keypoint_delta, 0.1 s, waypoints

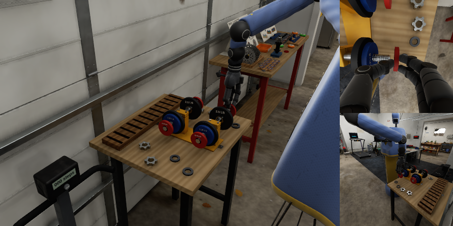R 302 686 1274, 0 100 0, 56 0 83, 6, tips 0 -15 176, 15 14 178, -15 13 178. Base. Camera 831, 0 50 86, 100 -1 0

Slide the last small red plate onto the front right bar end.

R496499495505500504498500494t500519490i500485494m500483493 B500500500
